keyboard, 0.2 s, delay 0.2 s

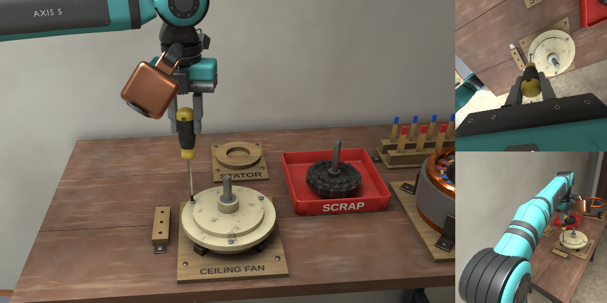R -85 407 733, -2 100 -7, 99 1 -11, 31. Camera 639, -1 53 84, 100 3 0

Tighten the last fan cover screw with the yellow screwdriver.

> a1 r1 s1 q23 x9
